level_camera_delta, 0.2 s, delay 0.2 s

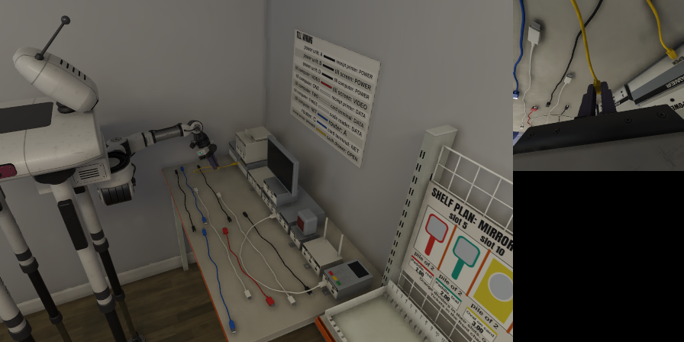R -206 942 1493, 40 91 -13, 32 0 95, 11. Base. Camera 1850, 0 55 84, 100 0 0

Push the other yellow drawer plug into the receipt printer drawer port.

R495486565500464500489
